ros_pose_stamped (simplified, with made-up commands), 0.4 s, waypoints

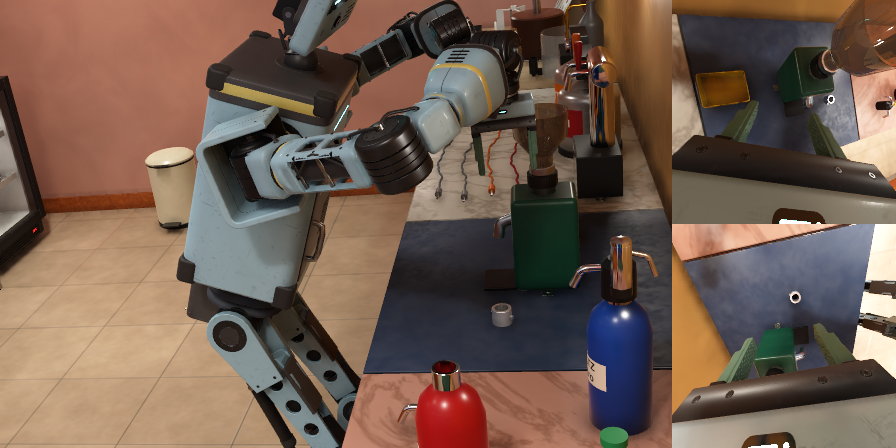R 474 -182 327, 4 2 -100, -100 -6 -4, 80. L 446 152 321, 41 -35 -84, -38 -90 19, 70. Base. Camera 514 -1745 889, -21 90 -38, 98 17 -13
right_pose: {position: {x: 0.4736, y: -0.1819, z: 0.3267}, orientation: {x: -0.726, y: 0.687, z: -0.008, w: 0.021}}
right_gripper: {position: 0.0800}
left_pose: {position: {x: 0.4457, y: 0.1523, z: 0.3211}, orientation: {x: 0.945, y: -0.166, z: 0.242, w: 0.144}}
left_gripper: {position: 0.0700}
base: {forward: 0.0000, left: 0.0000, turn_left: 0.000}

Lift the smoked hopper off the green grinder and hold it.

right_pose: {position: {x: 0.4813, y: -0.1821, z: 0.3245}, orientation: {x: -0.694, y: 0.720, z: 0.004, w: -0.004}}
left_pose: {position: {x: 0.4728, y: 0.1074, z: 0.2939}, orientation: {x: 0.810, y: -0.294, z: 0.435, w: 0.261}}
base: {forward: -0.0001, left: 0.0001, turn_left: 0.000}
